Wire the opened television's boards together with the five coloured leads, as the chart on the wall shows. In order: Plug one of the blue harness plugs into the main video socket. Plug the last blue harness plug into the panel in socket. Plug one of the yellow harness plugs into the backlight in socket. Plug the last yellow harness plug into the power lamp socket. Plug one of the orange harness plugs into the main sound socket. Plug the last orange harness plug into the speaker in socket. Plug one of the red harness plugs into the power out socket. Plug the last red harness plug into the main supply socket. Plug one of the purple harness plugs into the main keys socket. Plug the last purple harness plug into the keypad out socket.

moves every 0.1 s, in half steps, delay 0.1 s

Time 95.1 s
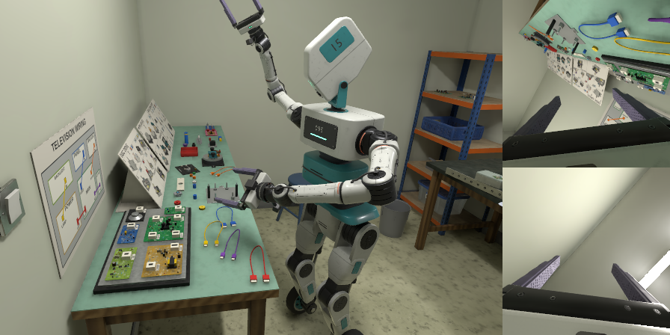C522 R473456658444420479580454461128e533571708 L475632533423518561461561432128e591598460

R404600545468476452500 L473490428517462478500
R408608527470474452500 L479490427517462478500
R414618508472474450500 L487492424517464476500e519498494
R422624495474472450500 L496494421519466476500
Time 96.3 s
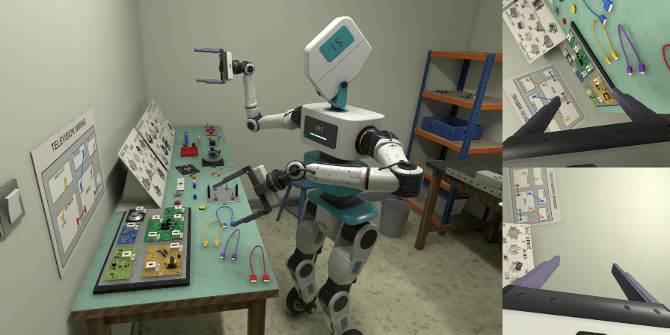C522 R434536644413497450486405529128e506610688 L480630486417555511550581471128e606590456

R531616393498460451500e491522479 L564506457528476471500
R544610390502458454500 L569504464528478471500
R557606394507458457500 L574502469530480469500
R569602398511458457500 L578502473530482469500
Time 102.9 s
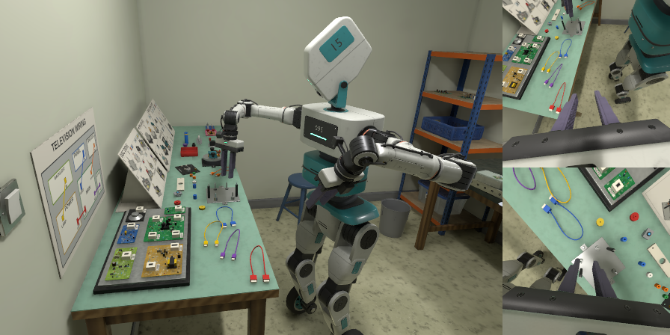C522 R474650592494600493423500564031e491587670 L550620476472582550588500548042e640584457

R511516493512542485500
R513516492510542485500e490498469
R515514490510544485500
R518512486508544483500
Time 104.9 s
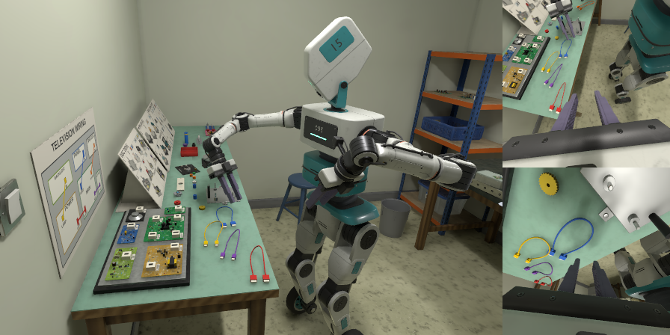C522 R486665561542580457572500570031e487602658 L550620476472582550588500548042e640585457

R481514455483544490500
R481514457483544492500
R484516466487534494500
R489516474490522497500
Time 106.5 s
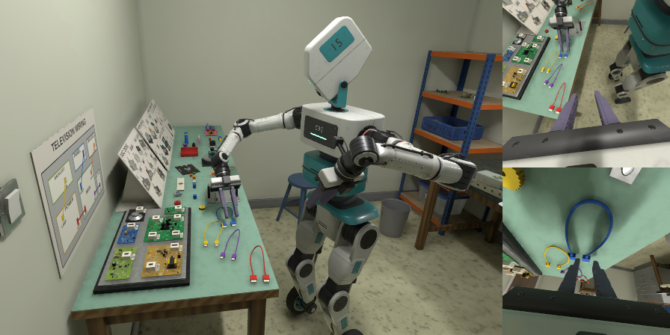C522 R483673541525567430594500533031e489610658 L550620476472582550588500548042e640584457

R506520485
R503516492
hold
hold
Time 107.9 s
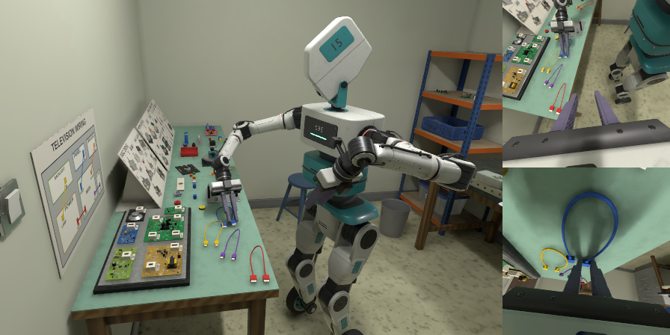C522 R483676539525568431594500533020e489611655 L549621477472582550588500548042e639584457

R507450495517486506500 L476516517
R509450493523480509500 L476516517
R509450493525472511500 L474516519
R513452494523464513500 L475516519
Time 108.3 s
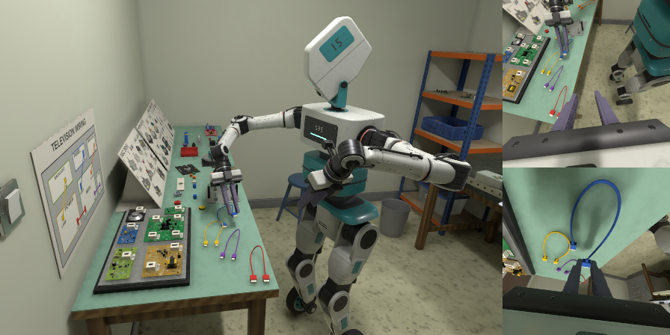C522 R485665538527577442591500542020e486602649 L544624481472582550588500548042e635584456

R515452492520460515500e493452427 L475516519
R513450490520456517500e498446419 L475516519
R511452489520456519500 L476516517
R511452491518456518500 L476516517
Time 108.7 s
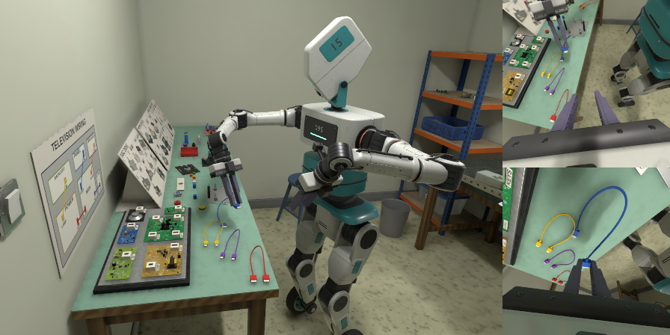C522 R487654536532588464574500567019e484592633 L538628485472582550588500548042e631584455

R509450493516456520500 L475514519e482492498
R507452495513456522500 L475516519
R505454495513456524500 L475516519
R505454495511456526500 L477518519
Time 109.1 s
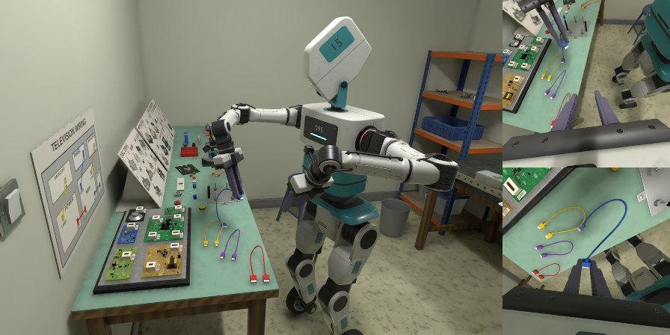C522 R489643534526596486548500588019e487582618 L533631489472582550588500548042e626584455

R502450498507456525500 L476516517
R500450502505456525500 L475516519
R497452506503456525500 L475516519
R499452508503456527500 L477516519
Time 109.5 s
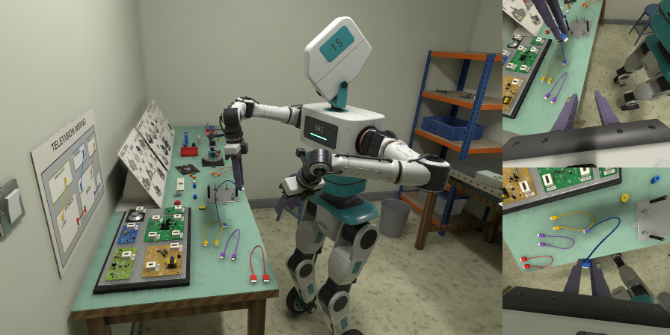C522 R490633534510600498516500599019e491573610 L527635493472582550588500548042e621584455

R497450512501456526500e508456513 L475516519
R496450516497456526500e503460527 L475516519
R494450519495456524500e499466540 L475516519
R492450519493456523500 L477516519
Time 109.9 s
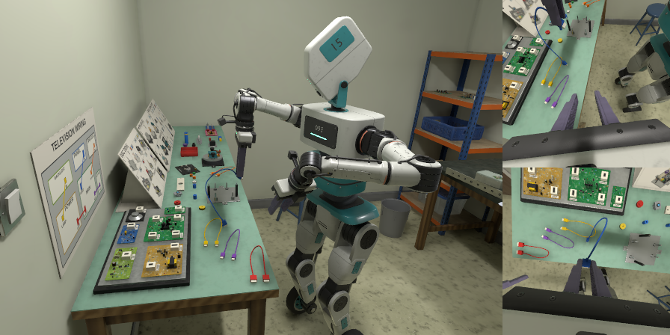C522 R489622537490599498482500598019e492564612 L522639498472582550588500548042e615585455

R492450519491456523500 L475516519
R489452521489456523500 L475516519
R488450519488456519500 L475516519
R488452519490456515500 L476516517e477496503
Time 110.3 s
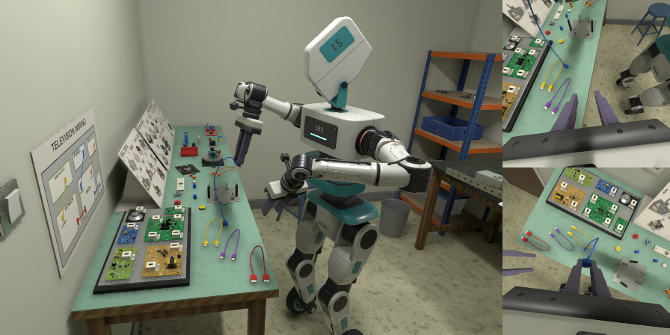C522 R487611541474595485450500586019e491559624 L517643502473582550588500548042e610586455

R486462516491456511500 L478518517
R488476515493456505500 L477516519
R488490515498456502500 L477518519
R490498513500456500500e494518535 L475518519502498500500
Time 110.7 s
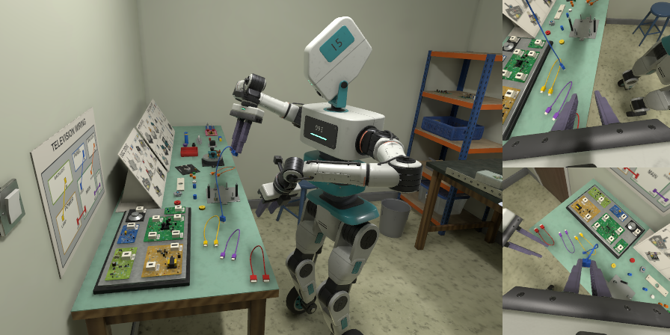C522 R484602545474592469424500565019e489561637 L512646506472582550588500548042e604586456

R493500511500456500500 L477518519
R495500511500456500500 L477516519500500500500
R495500509500456500500 L477518519
R495500507500456500500 L477518519
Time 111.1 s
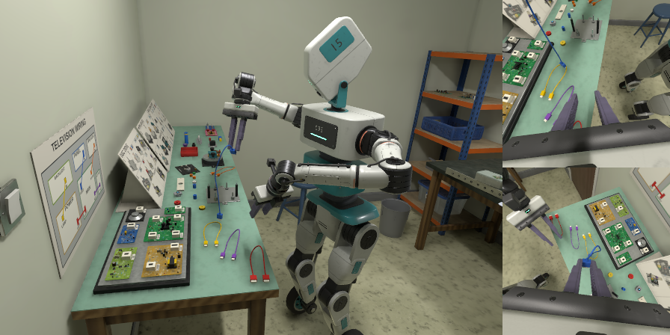C522 R483602547486592462407500535019e488565644 L507650511472582551588500548042e598588457

R497502506500456500500 L477518519
R498500504500456502500 L477518519
R496500503500456502500 L479518520
R496500500500456500500 L479518520
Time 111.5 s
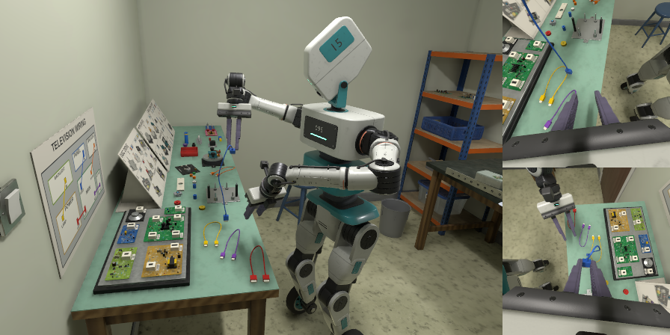C522 R482602549499591459400500502019e487570645 L502654515473582551588500548042e592590459

R494504497500456500500e496506479 L479520520e474500511
R493508495500456500500 L479520520
R492520497500462500500 L477518519
R495530495500470502500 L481520520500498500500
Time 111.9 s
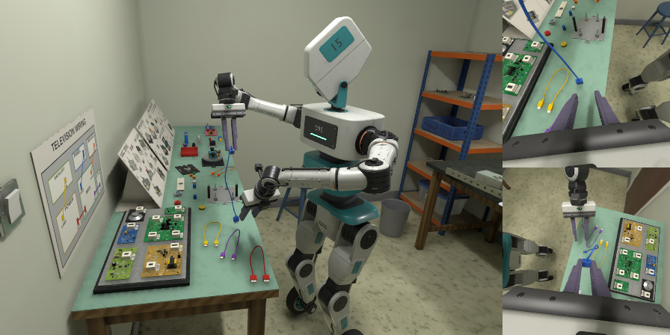C522 R481603548513591462405501469019e486572641 L497658519472582551588500548042e586591462

R497538496500478502500 L481520520
R498538498500484500500 L483520520
R498532500500492500500 L488518517
R498522500 L491512511
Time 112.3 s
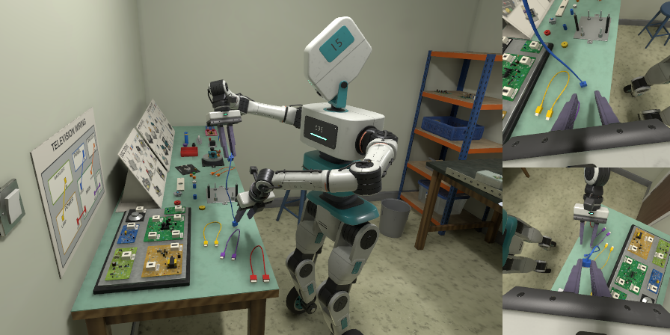C522 R480611548520591465412500452019e485577639 L493663524472582550587499549042e581593464

R500512500 L495506505
hold
hold
hold
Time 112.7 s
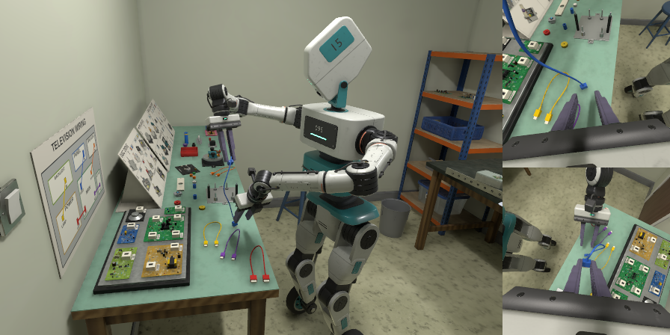C522 R480614548520591465413500451019e484579639 L492665525472582550587500549042e580594465

hold
hold
L502516504502490496500
L501530508505480495500
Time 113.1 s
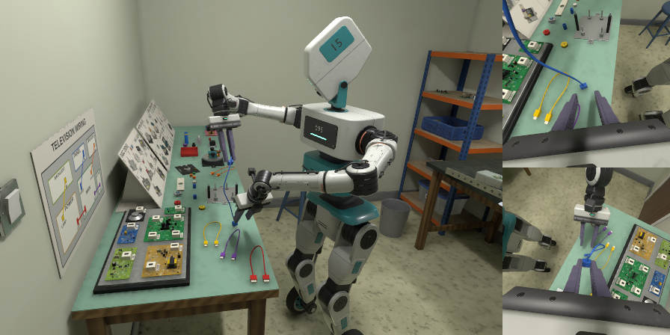C522 R480614548520591465413500451019e484579639 L492665525472582550587500549042e580594465

L498534514507472493500
L491532521509470493500
L480528528507478495500e478502513
L473524527
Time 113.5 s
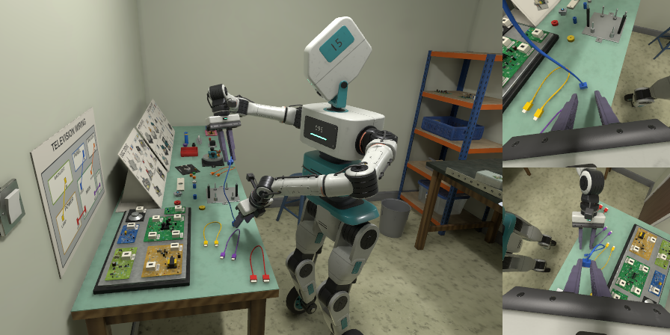C522 R480614548520591465413500451019e484579639 L491671529467581549576493564042e579596466

L473512521
L482506516
L491502507
hold
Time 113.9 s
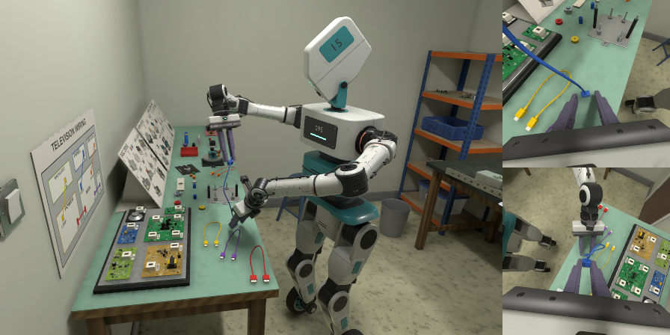C522 R479614548520591465413500451019e484579639 L486675533466581548573491567042e574597470

L500500500
L500500500500498500460
L500500500500498500460
L500500500500500500460
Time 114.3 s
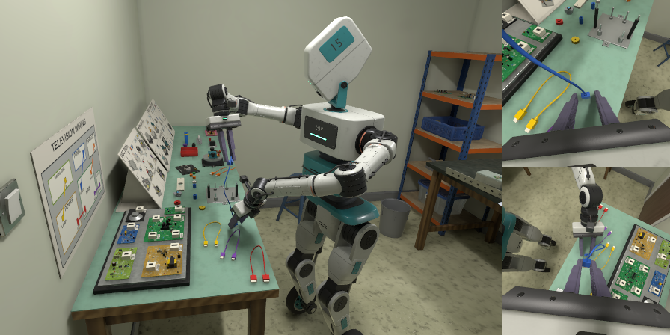C522 R480614548520591465413500451019e484579639 L486675534465581548573491568042e573597470

hold
L500500500500500500475
hold
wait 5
R528502489498500500500e500496500 L493472491498504500500
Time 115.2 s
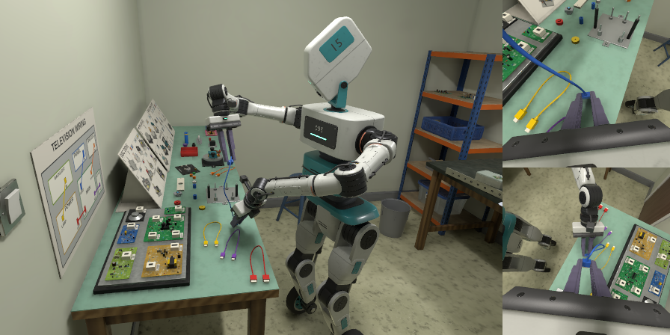C522 R480614548520591465413500451019e484579639 L486675534465581548573491568020e573597470

R557502477496500498500e500496498 L488442482498508502500
R583502468494500497500e500498496 L485414472498512502500
R599506462493500495500 L490400467496514503500
R608508459491498495500 L506392470496514503500e518452488
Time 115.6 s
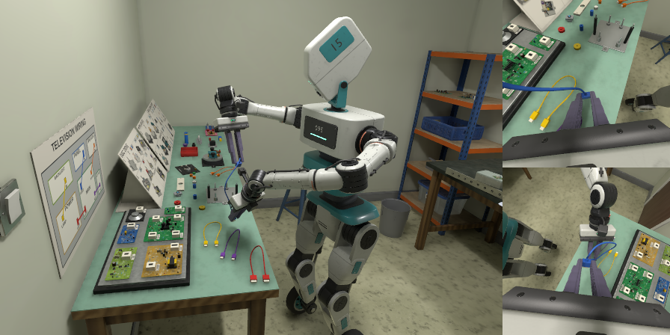C522 R490614543520590462413500452019e485578639 L484664530467581549577493564020e574593469

R608510457489498493500 L526392481498514504500e524448485
R608512457487500490500 L547396492498514502500e537450480
R606518459485500490500 L562404502498514502500e547456478
R604526460481500490500 L577416511498514502500e551462478
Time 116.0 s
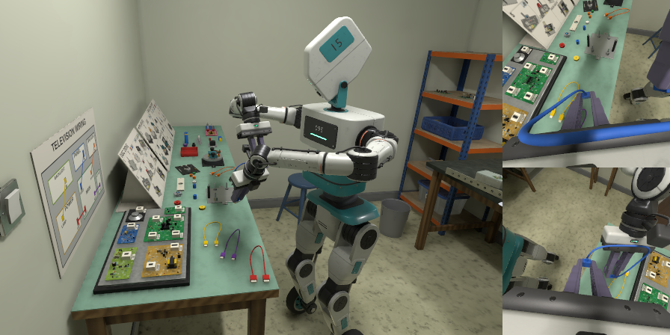C522 R514616534524586456413500451019e484580634 L489640525470582549583497556020e579582466

R597534462477502487500 L582432518498512502500e555470479
R570540472481502488500 L570464521498510502500e544484483
R540538485487500492500 L550494516500508500500e532498488
R515526492493500495500 L527508509500504498500
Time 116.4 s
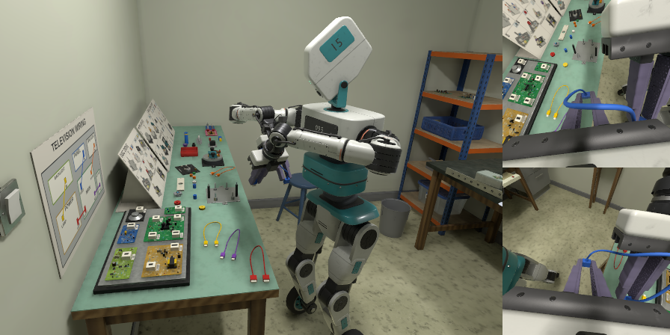C522 R534623526530577444412500452019e484586631 L505626528472582550587500548020e591576461

R502508496496500498500
hold
hold
B500500501
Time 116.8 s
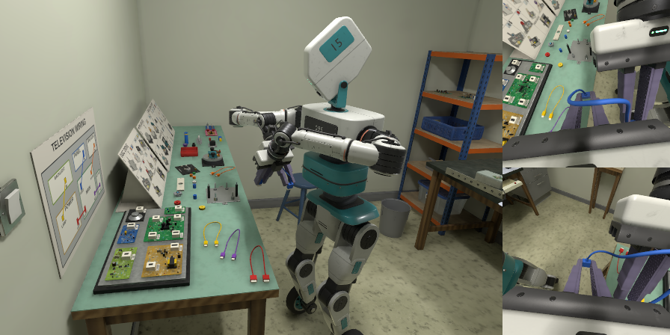C522 R536627525532574441412500452019e484590632 L509627530474582550588500547020e593576460

B504500509
B510500523
B518501540
R501502496 B524501553
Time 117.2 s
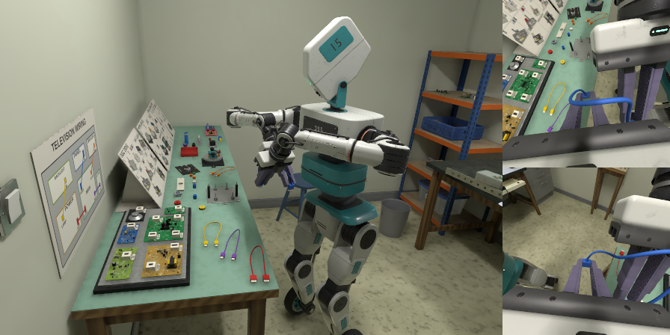C522 R537626521535574442414500448019e481590627 L509627524471582549586500551020e595576459

L501500496 B527501562
B529502566
B529502566
B527502561
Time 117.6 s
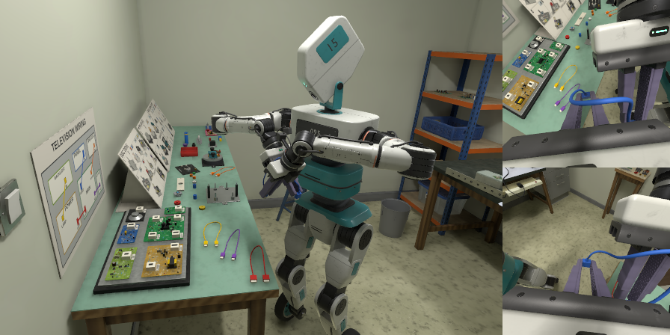C522 R542627503545574450426500433019e467590598 L514627501462582543575500567020e610576454

B522501551
B516501538
B509500522
L499500502 B504500506
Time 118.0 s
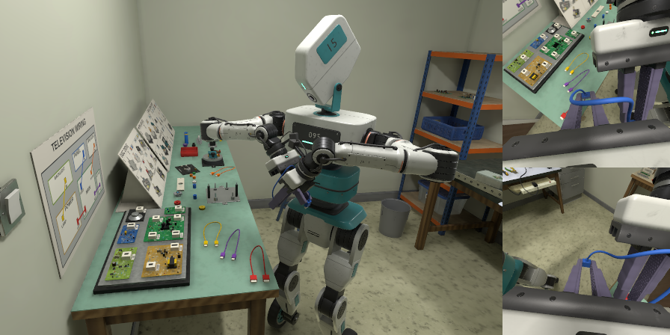C522 R547627490552574457436500423019e459590571 L520627484457582537565500576020e623576451

R498498503 L498500503 B504500491
B509500479
B515499467
R496502498 L496502498 B521499456
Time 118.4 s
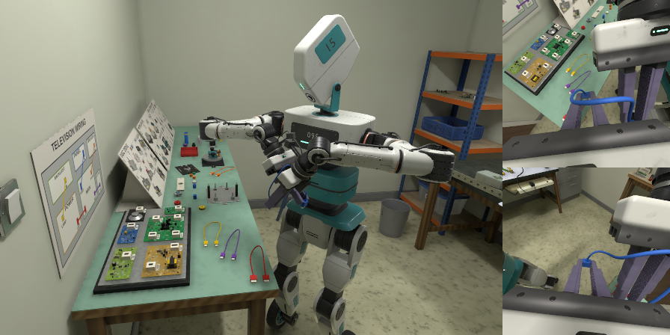C522 R542626489550574455433500425019e457590572 L515627485458582538567500574020e619576449

B525499447
L497500501500502500500 B529499439
B532498432
R497500501 L497500501 B534498428
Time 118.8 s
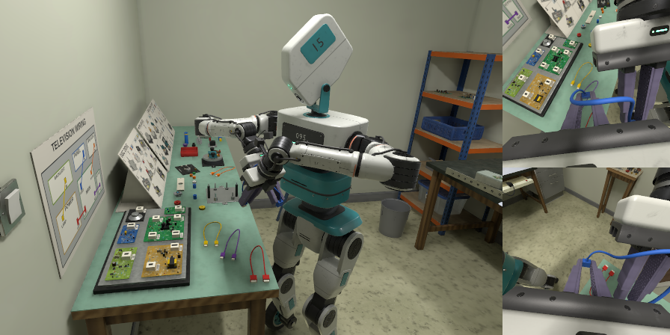C522 R520627489541574447422500438019e451590584 L492627489465582545579500561020e591576437

B535497425
B535497424
R500500500 B535497425
B534498428
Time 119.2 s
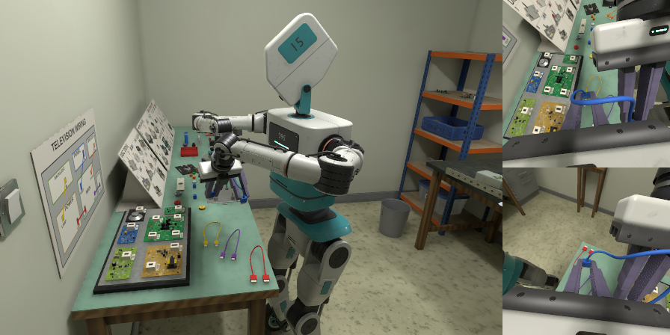C522 R490627496528574439410500457019e445590603 L463627502477582552591500541020e548576428

B531498433
B528499440
B524499448
B519499458
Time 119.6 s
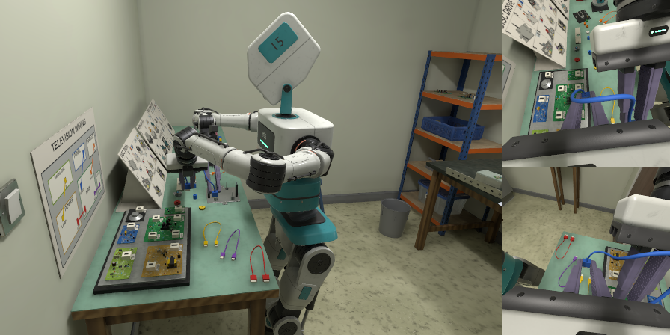C522 R467627506516574435403500476019e444590621 L441627518488582556598499522020e509576429

L502500498 B514499469
B509500480
R504500497
L502498498500498500500
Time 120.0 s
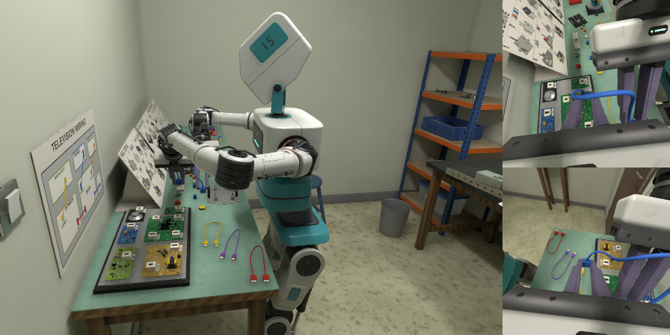C522 R457627512510574434401500484019e445590630 L433627526493582556599500514020e490576432

hold
hold
hold
hold
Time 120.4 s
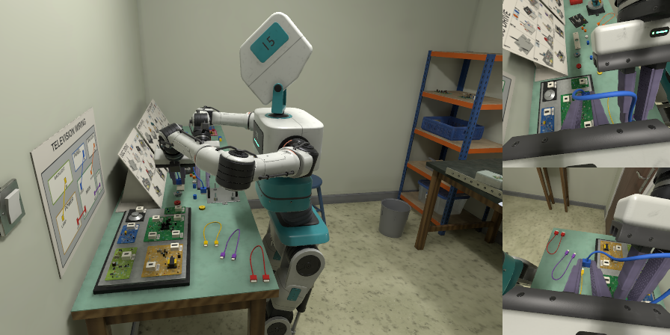C522 R458627511510574434401500484019e445590630 L434627525492582556599500515020e490576432

hold
R476512495 L472504494
R449526491 L440512489
R426540488 L413522487
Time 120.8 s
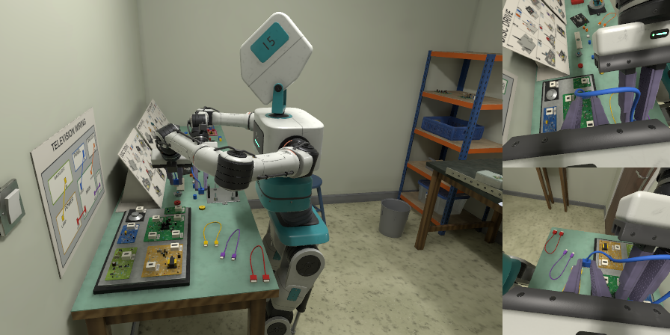C522 R455628511510574434401500484019e445590629 L430627524492582556599500515020e489576432

R413548485 L398528484e453514545
R410552483 L393536481
R410554483 L395546480
R410556483e497524468 L402558483
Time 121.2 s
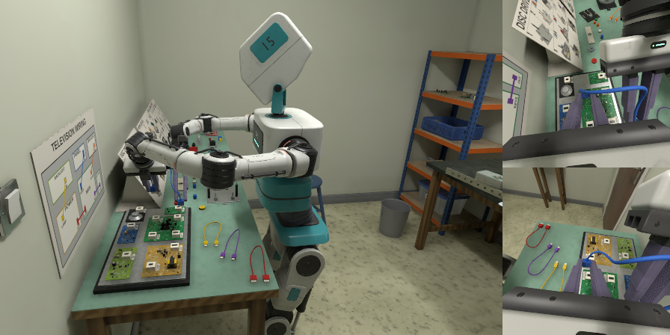C522 R436639507511574434401501484019e444598626 L408634521493582557599499514020e478581442

R413560485 L413570485
R417564486 L429586487
R425568486 L444596490
R447562491 L468584493e485540542
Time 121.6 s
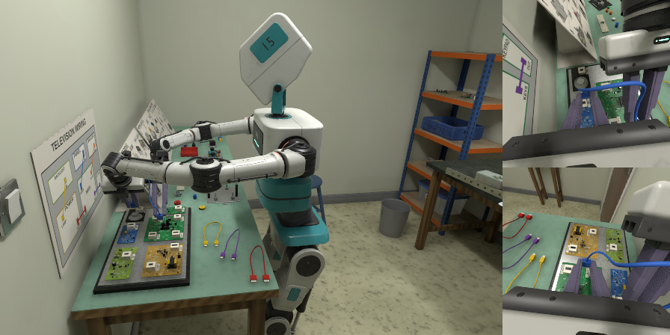C522 R418653504512574434401501483019e444604617 L391651518493582557599499514020e468591458

R470550496 L485562497e497526521
R489526498 L496532499e500516508
R498508498 L498512500e502504502
hold
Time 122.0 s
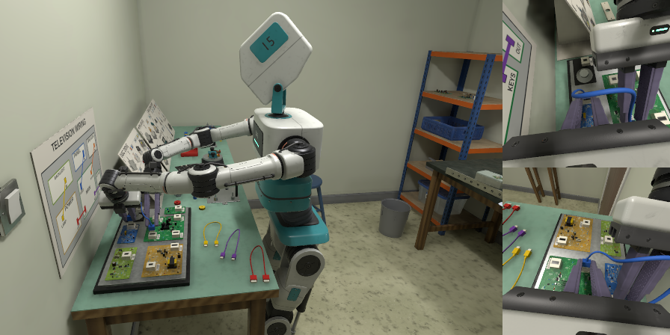C522 R412661503511574434401500484019e445610612 L388662517492582557599500515020e466598464

hold
hold
hold
R502504498500500502500 L502504500
R502508498498500502500 L503510497500500500500
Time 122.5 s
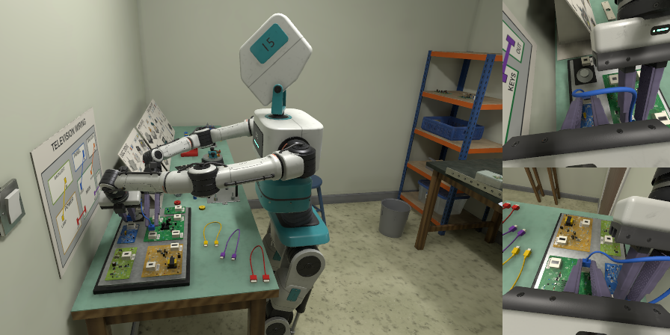C522 R412662503510574434401500484019e445610612 L387662517492582556599500515020e466597464

R502510498 L502510498
R500510500 L500510500
R500510502 L500510500
R499512504 L499514496
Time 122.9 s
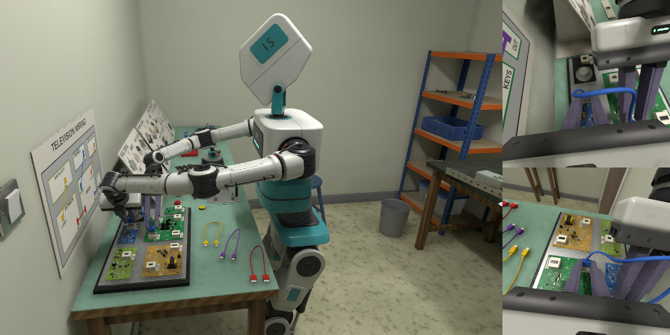C522 R412664503510574433401499484019e445611612 L388664517492582556599500515020e466598464

R499518504 L501520496
R497526507 L501526494498500500500
R498534509 L502532491
R498542511 L502536489
